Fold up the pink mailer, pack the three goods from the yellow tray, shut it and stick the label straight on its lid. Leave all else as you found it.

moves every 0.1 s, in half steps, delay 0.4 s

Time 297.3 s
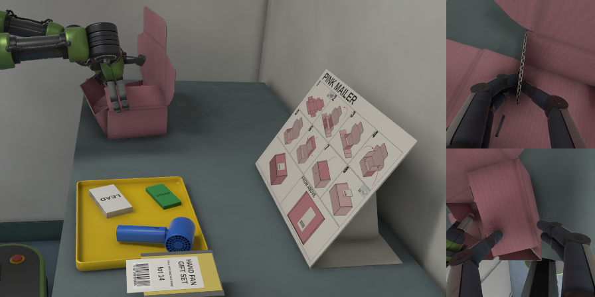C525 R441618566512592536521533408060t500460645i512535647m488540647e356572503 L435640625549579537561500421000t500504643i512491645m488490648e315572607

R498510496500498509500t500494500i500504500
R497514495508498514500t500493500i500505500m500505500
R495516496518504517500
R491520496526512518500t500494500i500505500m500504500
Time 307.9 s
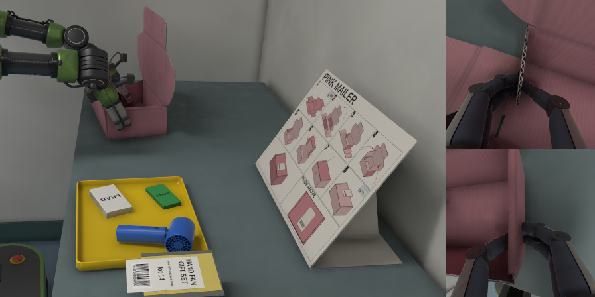C525 R442636564535589530545513412004t500488643i512508644m488508645e352572501 L435641625547581535560500420001t500507644i512488645m488488647e316572607

L504426491496502500500i500501500m500502500
L513436470486504499500m500503500
L522448445474508498500
L532460426464512497500
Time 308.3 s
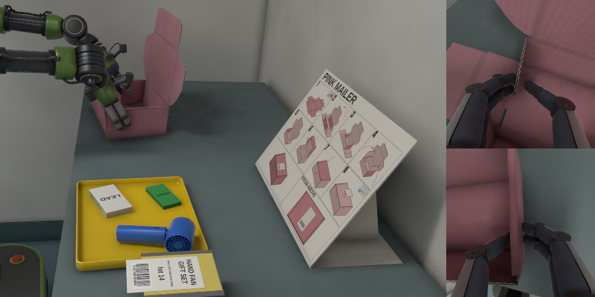C525 R442636564538589525542508410003t500488643i512509644m488508644e351572500 L434632624547581535560499420014t500515645i512484646m488482647e314571607

L537466416461514496500i500499500m500500499
L537470414459514495500m500499500
L538472411459512495500m500499500
L545478407461508496500
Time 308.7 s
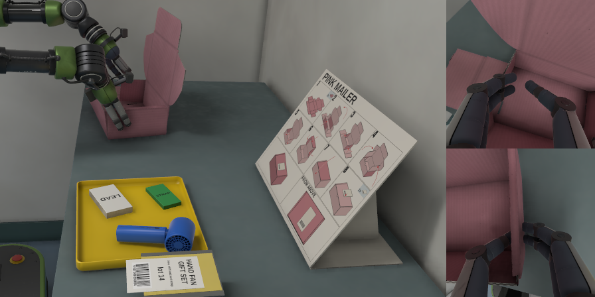C525 R442636564538589525542508410003t500489642i512509644m488509644e351572500 L435621619548583528559493419014t500516645i512485647m488485647e313571607

L553484401464504497500
L561494399470498496500
L563500398475492495500
L559508404480490497500
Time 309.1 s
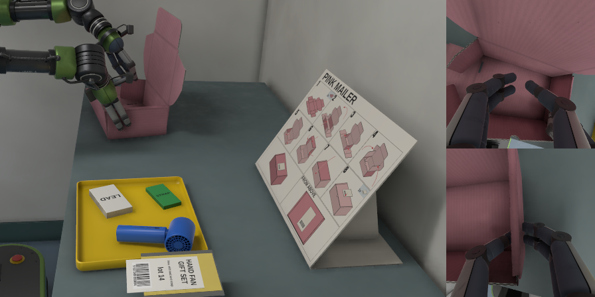C525 R442636564538589525542508410003t500489642i512509644m488509644e351572500 L442615604551586503552472419014t500516645i512485647m488485646e319572608

L553512412483492498500
L541518432
L526524452495498498500
L513520474
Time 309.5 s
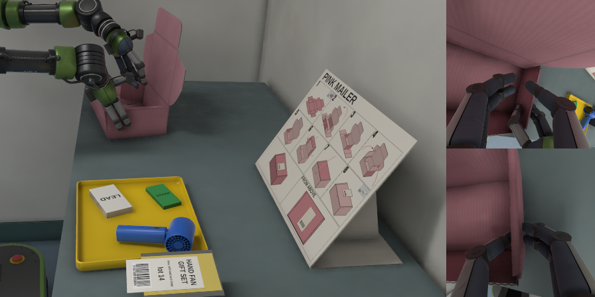C525 R442636564538589525542507410003t500489642i512509644m488509644e351572500 L452613586553584488551457426014t500516645i512484647m488484646e327572608

L505510488
hold
hold
hold
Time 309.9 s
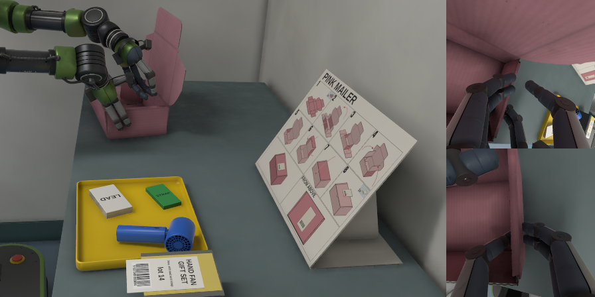C525 R442636564538589525542508410003t500489642i512509644m488509644e351572500 L459616572554583483554451431014t500516645i512484647m488484646e335571606

L501500502
hold
hold
L501498502
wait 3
L500510504
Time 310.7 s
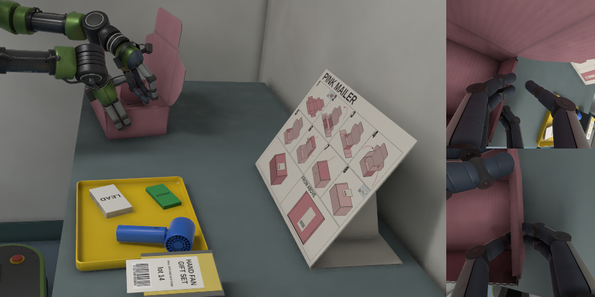C525 R442636564538589525542508410003t500489642i512509644m488509644e351572500 L460617571554582483553451431014t500516645i512484647m488484646e336571606

L500518504500498500500
L500524504
L499522503
L499522503
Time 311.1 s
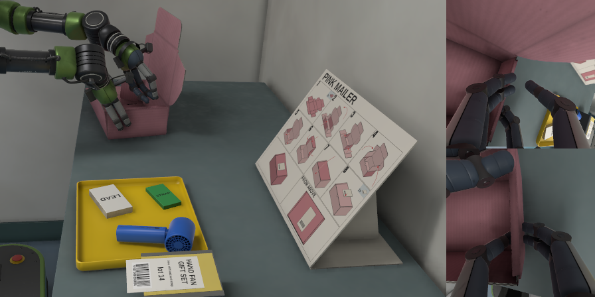C525 R442636564538589525542508410003t500489642i512509644m488509644e351572500 L460617571554582483553451431014t500516645i512484647m488484646e336571606

L498524501
L500530500m500496502
L500532500m500493504
L500534500m500489506
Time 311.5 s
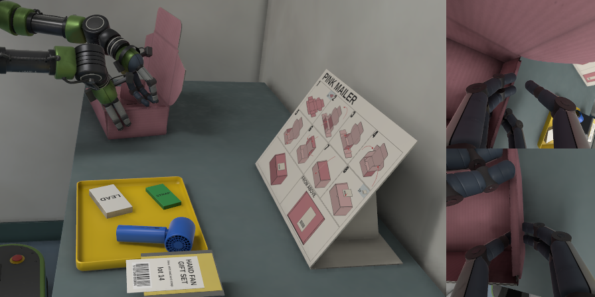C525 R442636564538589525542507410003t500489642i512509644m488509644e351572500 L460620571555582484554450432013t500516645i512484647m488488645e336571606

L501536502m500484508
L501532502m500479510
Lm500474511
Lm500469513
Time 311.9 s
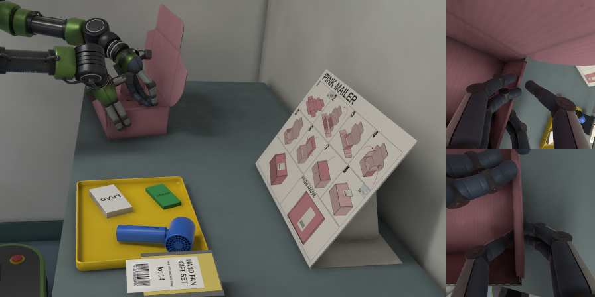C525 R442636563538589525542507410003t500490641i512510645m488510645e351572500 L460622572555582484554450432008t500516645i512484647m488497640e336571606

Lm500465514
Lm500461514
Lm500457514
Lm500454514
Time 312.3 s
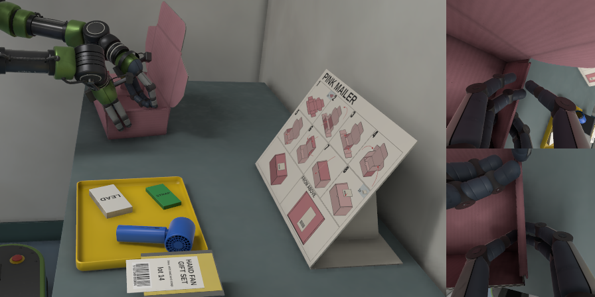C525 R442636563538589525542507409003t500491641i512511645m488510645e351572500 L460623572555582483554450432005t500516645i512484647m488502637e336571606

Lm500452513
Lm500450512
Lm500448511
L500530500m500448510
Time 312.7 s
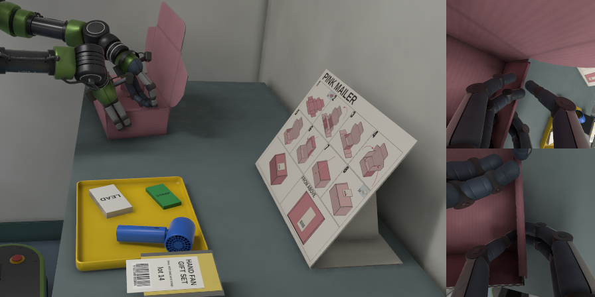C525 R442636563538589525542507410003t500490641i512511645m488510645e351572500 L460623572555582483554450432006t500516645i512484647m488501638e336571606

Lm500447510
Lm500447509
Lm500447508
Lm500446508
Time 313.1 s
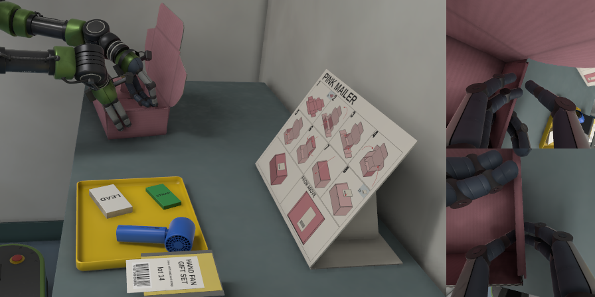C525 R442636564538589525542507410003t500490642i512511645m488510645e351572500 L460622572555582483554449433008t500516645i512484647m488497640e336571606

L498540501
L496544502
hold
Ri500484494m500483493 Lm500448508
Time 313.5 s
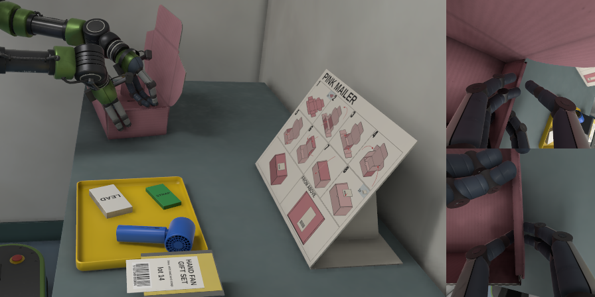C525 R442636564538589525542507410003t500490642i512510644m488510645e351572500 L460622572555582483554449433010t500516645i512484647m488493641e336571606

Lm500448508
hold
Lm500449509
hold
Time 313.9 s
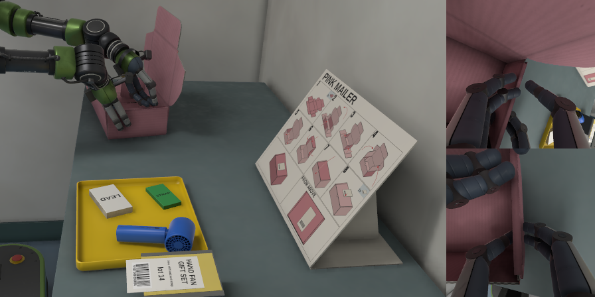C525 R442636564538589525542507410004t500489642i512510644m488510644e351572500 L460622573555582483554449433010t500516645i512484647m488494640e336571606

hold
L499544498
L497550499
hold
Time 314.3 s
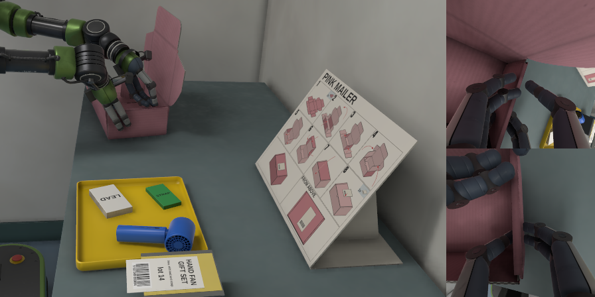C525 R442636564538589525542507410004t500489642i512510644m488510644e351572500 L460623573555582483554450433009t500516645i512484647m488495639e336571606

hold
L498544496
Lm500447512
hold
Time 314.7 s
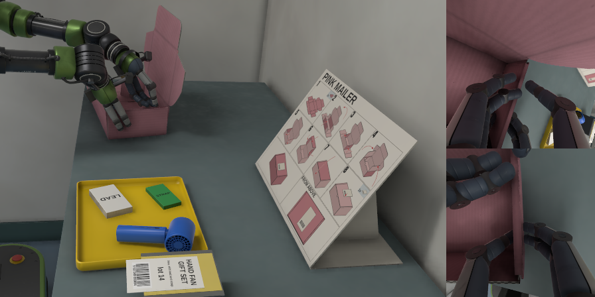C525 R442636564538589525542507410004t500489642i512510644m488510644e351572500 L460623573555582483554449433008t500516645i512484647m488496637e336571606

hold
Rt500519490i500485495m500484494 L496548500
L495554503
hold
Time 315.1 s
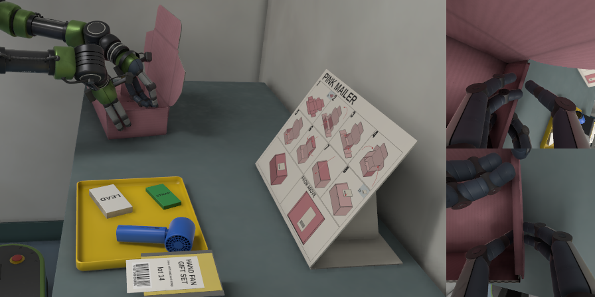C525 R442636564538589525542507410004t500489642i512510644m488509644e351572500 L460624573555582483554449433008t500516645i512484647m488497636e337571606

hold
hold
hold
L497528495
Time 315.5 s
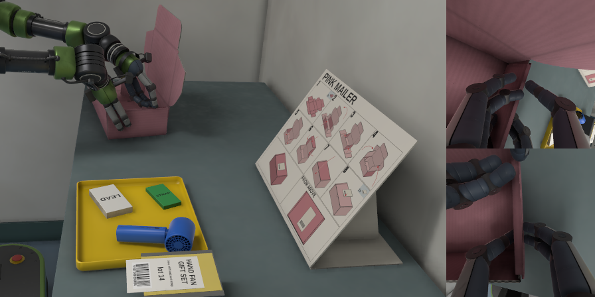C525 R442636564538589525542507410004t500489642i512510645m488510644e351572500 L460624573555581483554449433007t500516645i512484647m488500634e337571606

L498512492
L501496488
L501488490
L500482491
L499478494m500454506
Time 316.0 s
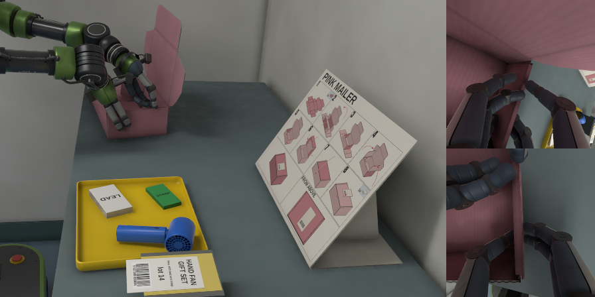C525 R442636564538589525542507410004t500489642i512510645m488510644e351572500 L460624573555582483554449433007t500516645i512484647m488499635e336571606

Rt500521488i500487495m500486495 L496484497m500461503
Lm500500501
Lm500531498
Lm500536497
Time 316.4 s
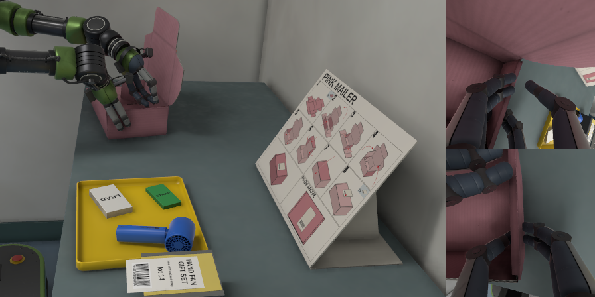C525 R442636564538589525542507410004t500488643i512509644m488509644e351572500 L460619571555582483554450432019t500516645i512484647m488476647e336571606

Lm500525496
hold
Lm500505499
hold
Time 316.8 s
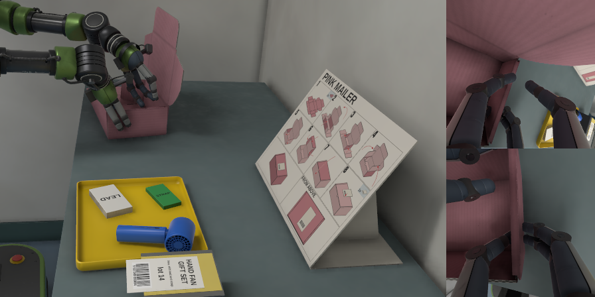C525 R442636564538589525542507410004t500488643i512509644m488509644e351572500 L460618571554582484554451432027t500516645i512484647m488459650e336571606

L498502501
Lm500501500
hold
hold
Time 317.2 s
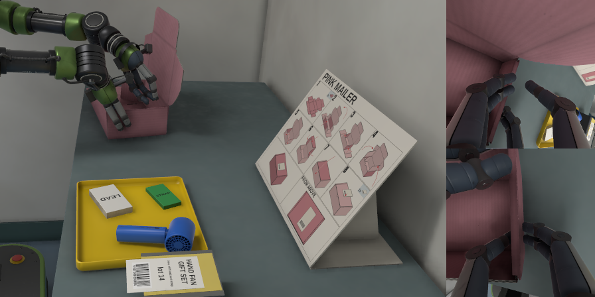C525 R442636564538589525542507410004t500488643i512509644m488509644e351572500 L460618571555582484554451432014t500516645i512484647m488484647e335571606

R499510503t500511495i500493498m500493498 L500500500500502500500
R499508503t500500501i500499500m500499500 L497498506
R499506503t500499500i500501500m500501500 L482484535503504501500
R499504503t500498500i500503500m500503500 L465468569507504501500
R499500503t500497500i500503500m500503500 L447468595513508502500
R496494502t500493501i500509501m500509501 L434478604517510502500t500501500m500499500
Rt500490501i500510501m500510501 L428490607520510503500
R496492500t500494501i500508501m500508501 L430494606522510504500t500503500i500498500m500497500
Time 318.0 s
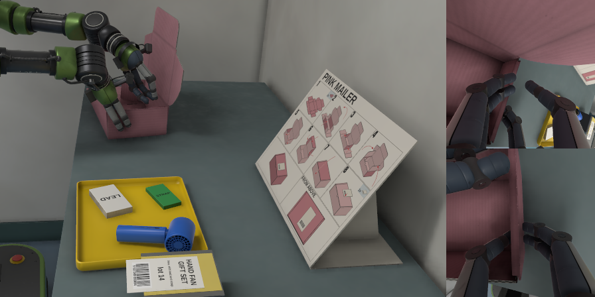C525 R442637564537589525542507410006t500487643i512510645m488510645e351572500 L459617573554582483553451431014t500516645i512484647m488485646e334571606

R496466500494504497500t500497501 L433498607523510505500m500498500
R495434503486506496500t500498501i500503501m500503501 L437502610524510507500t500504500i500496500m500496500
R495406512486506499500 L435504610525508509500
R498398526489502501500t500496501i500504501m500504501 L438504611523508508500t500504500i500496500m500496500
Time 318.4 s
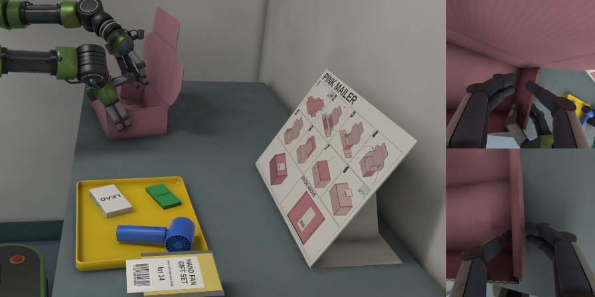C525 R442636564537590525542508410024t500479644i512519646m488519646e351572500 L448613593552584489550459423015t500517646i512484647m488484647e322572608

R503420551494496501500i500503500 L438504611521506509500t500503500i500496500m500497500
R504450575498490501500t500496500i500504500m500504500 L440506612515504510500t500504500i500496500m500496500
R504474591500488500500t500496500i500504500m500504500 L444510610503498510500t500504500i500496500m500496500
R503486598501486497500 L449514607491494509500i500496500m500496500
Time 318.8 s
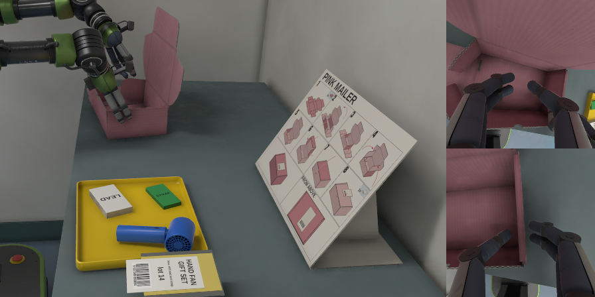C525 R441627565539590519540502409029t500476645i512523647m488522647e350571499 L438613609549587497546471416022t500520646i512481647m488481647e318572607

R497492608503488494500t500496500i500504500m500504500 L454522604481490508500t500504500i500495500m500496500
R491496617508490486500 L458528603474488503500m500496500
R480500622514494479500t500498500 L466542593469490494500t500503500i500497500
R469504624517496473500 L476552586466492487500t500503500i500497500m500497500
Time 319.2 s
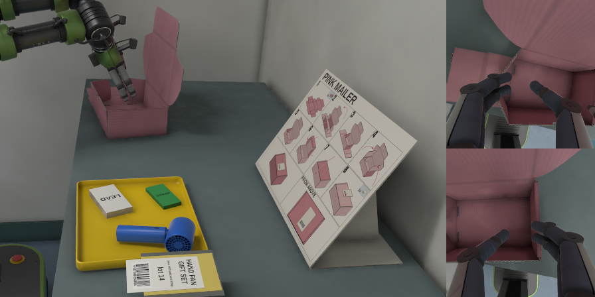C525 R442616576537591518544500410037t500472645i512527647m488526647e357572503 L427614629545589503545480413031t500525646i512477647m488477647e317572605

R465506624520498469500 L484560575463492479500
R462508623520498469500 L489562567464492476500t500502500i500498500m500498500
R459510622517498473500 L492562557469492476500
R457516619512500480500 L494562549473494480500
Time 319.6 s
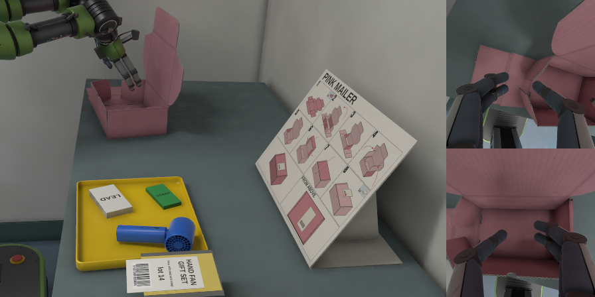C525 R441615599544586524549500413045t500468646i512530647m488530647e364572510 L420620649544589490551466421040t500529646i512472647m488472647e325572610

R459530604508500489500 L496560530482496487500
R462548585 L496554514
R475568550 L498534501
R486584521 L498516496
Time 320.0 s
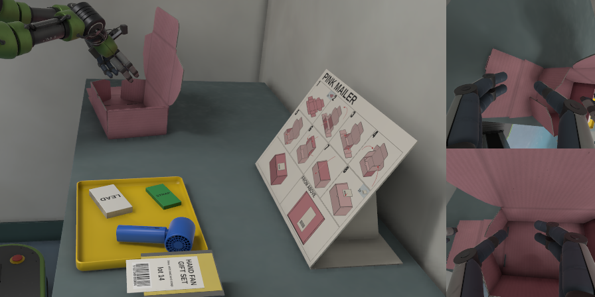C525 R436617618557576532550499413045t500468646i512530647m488530647e365571514 L419629659555580476548446431044t500531646i512470647m488470647e330571618

R495592503
R500590496 Lm500495501
R508564482
R516532466 Lm500494502
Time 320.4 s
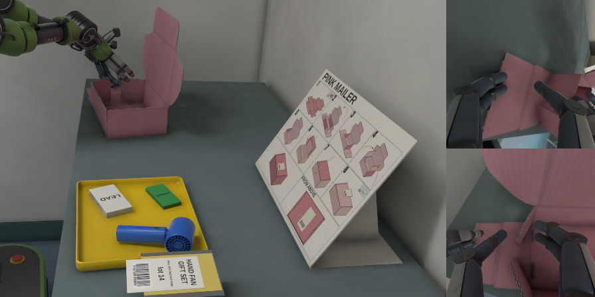C525 R430626635560572534550499413045t500468646i512530647m488530647e368569525 L418639664560574470546437437043t500531646i512470647m488473646e335569626

R520508453 Lm500492502
R518500449 Lm500491502
R511498449 Lm500490502
R504498448 Lm500490502
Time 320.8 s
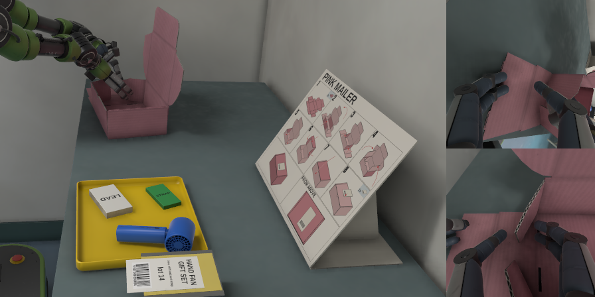C525 R430640634560572534550500413045t500468646i512530647m488530647e370568527 L418639664560574471546438436042t500531646i512470647m488474645e335569626

R505498447498500505500 Lm500489502
R510498451496500509500
R510510465494500510500t500501500 Lm500488503
R506520481494500510500 Lm500487503
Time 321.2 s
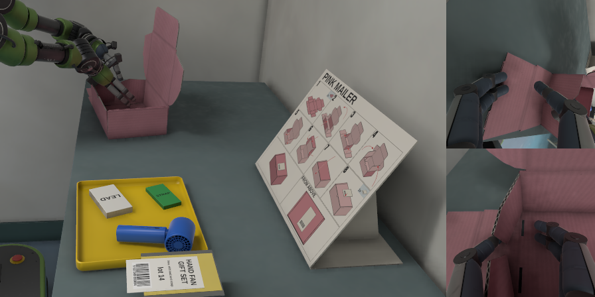C525 R433640627560572534550500413045t500468646i512530647m488530647e369569522 L418639663560574471546438436042t500531646i512470647m488473646e335569626

R502522492 Lm500486503
Lm500486502
Lm500486502
Lm500485502
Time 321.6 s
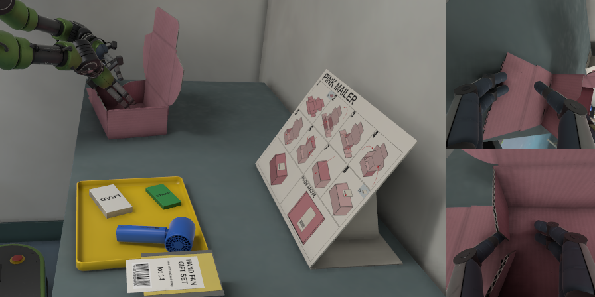C525 R434641619557575533550500413045t500468646i512530647m488530647e367571517 L418639663560574471546438436043t500531646i512470647m488473646e335569626

hold
Rm500503502 L498504496m500484502
L496494505
L491484516m500483501
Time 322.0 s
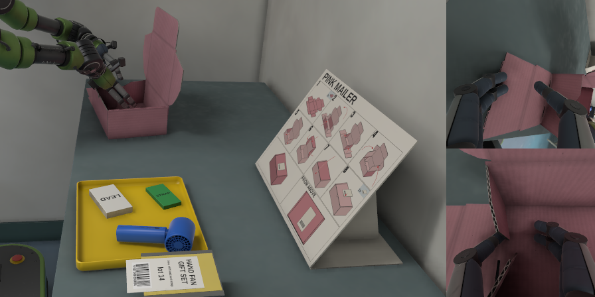C525 R435641618556577531550500413044t500468646i512530647m488529646e368570518 L418638663560574471546438436043t500531646i512470647m488472647e335569626

Rm500504502 L487482530
L483490536
Rm500504503 L489508526m500501500
Rm500504503 L496520509m500510499
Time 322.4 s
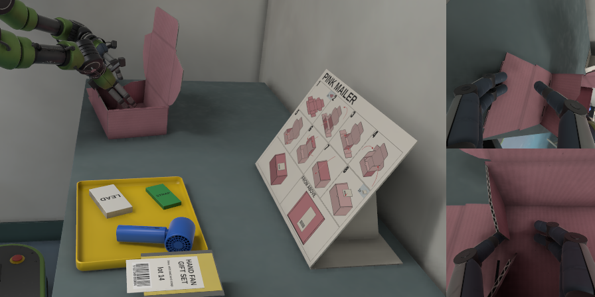C525 R435641618556577531550499413044t500468646i512530647m488529645e368570518 L418637664560574471546438437046t500531646i512470647m488466648e335569626

Rm500504503 L503520494m500512499
Rm500505503 L506514485m500508499
L509506479m500504500
L511502474m500502500
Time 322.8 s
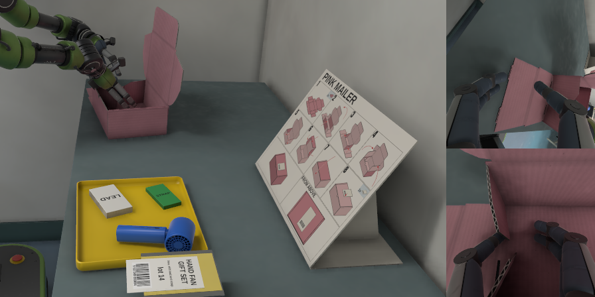C525 R435641618555577531549499413044t500468646i512530647m488529646e368570518 L416637669560574471546438437049t500531646i512470647m488460647e335569629

Rm500506503 L510500476
L507498483m500499501
L504494486
L504486486
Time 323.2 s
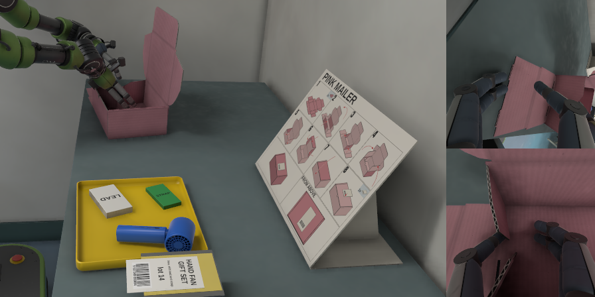C525 R435641618556577531549499413044t500468646i512530647m488529646e368570518 L417639667560574471546438436043t500531646i512470647m488472646e336568630

L504472486m500504500
Rm500506502 L503458489m500507499
L504446486m500510499
Rt500501499 L505442484496502497500m500511498
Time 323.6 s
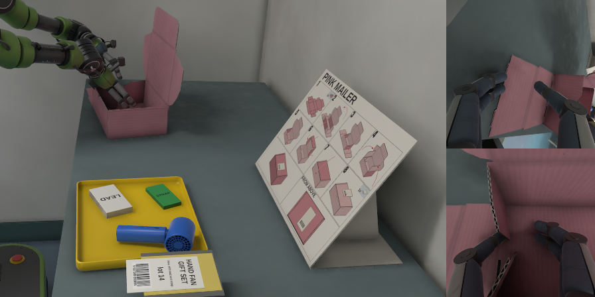C525 R435641619556577530549499413045t500468646i512530647m488530647e368570518 L417638666560575471546439436046t500531646i512470647m488465648e335569627

Rm500507502 L508438477495502496500m500512498
L510436472495502496500m500513498
Rt500501500 L513432466495502496500m500513498
L516430457495502496500
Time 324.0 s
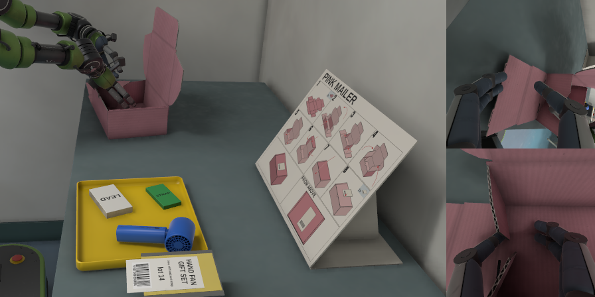C525 R435641619556577530549499413045t500468646i512530647m488530646e368570518 L418631665560575471546439436047t500531646i512470647m488463648e333570624

L519430451494502494500m500505499
R497516495 L521434447495504496500m500496501
Rm500508503 L524440444495506496500m500493501
Rt500500501 L526446438496508497500
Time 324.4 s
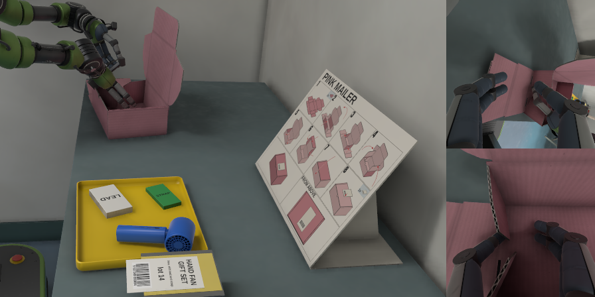C525 R435641619556577531549499413044t500469645i512530647m488530646e368570518 L420618659561573469544436437041t500531646i512470647m488476646e330571618

L528450435499508498500
Rm500508503 L528458435500506500500
L519472451501504502500
L509486475500502500500
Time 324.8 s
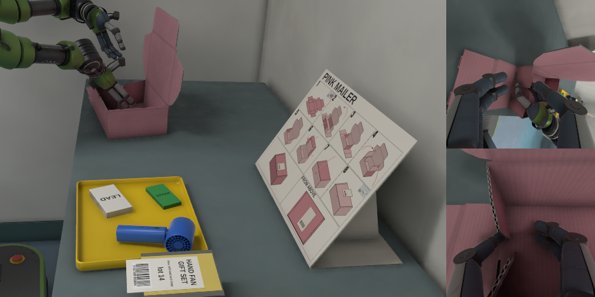C525 R435641618556577531549499413044t500469645i512530647m488530646e368570518 L423609651562571466541434437043t500531646i512470647m488472646e328572615

Rm500509503
hold
hold
Rt500500499 L489528526501498502500
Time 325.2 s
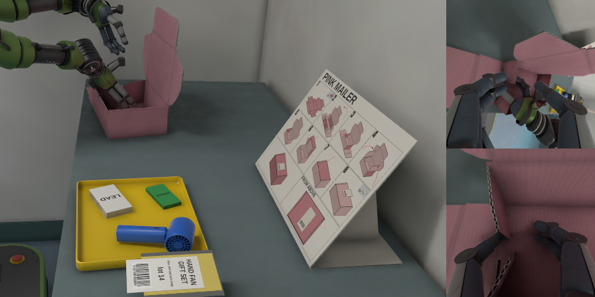C525 R435641618556577531549499413045t500468646i512530647m488530646e368570518 L427602641560571464539434435044t500531646i512470647m488470646e326572611

L479556554504496503500
L470578575504494503500
L469584581504494503500
Rt500501500 L466586580502494504500
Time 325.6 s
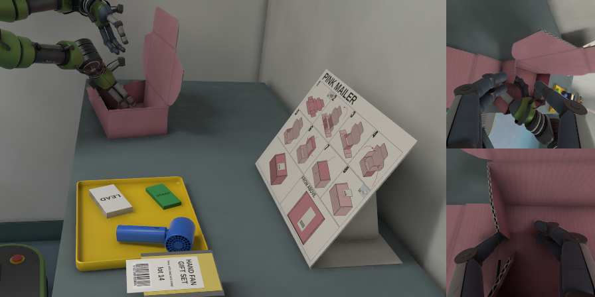C525 R435641619556577531549499413045t500468646i512530647m488530647e368570518 L427602641561571464539434436044t500531646i512470647m488470646e326572611

Rm500510502 L468584579503494505500
L468584579505494504500
L469580574505494504500
L479570550
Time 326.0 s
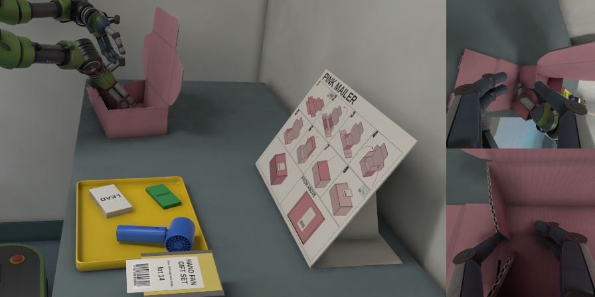C525 R435641619556577531549499413045t500468645i512530647m488530647e368570518 L422615654561572467541435436044t500531646i512470647m488470646e329571615

L489556522
L498548501
L503542494
L505530488
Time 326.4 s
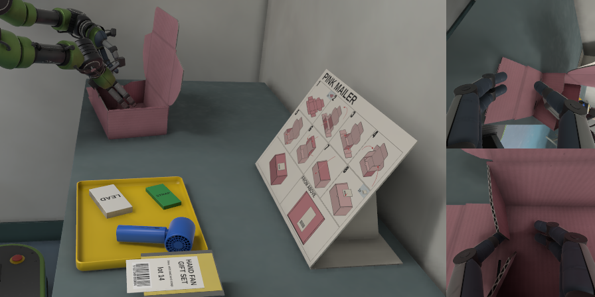C525 R435641619556577531549499413045t500468645i512530647m488530646e368570518 L416630668561573470545437436044t500531646i512470647m488470646e333570625

L506514485
R497516495501498502500 L509504479
L510502472m500498501
L509500475
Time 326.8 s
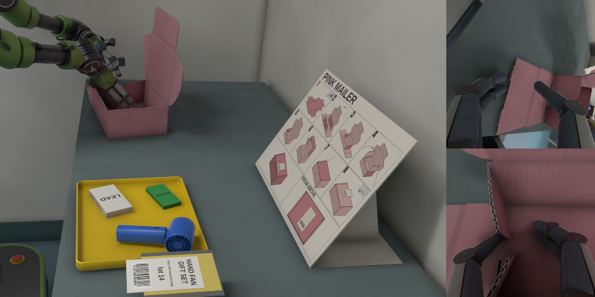C525 R435641619556577531549499413045t500469645i512530647m488531646e368570518 L416638669560574470545438436044t500531646i512470647m488470646e336568630

L506498481
R499516494m500509503 L503494485m500500501
L504486486
L504472486m500503500
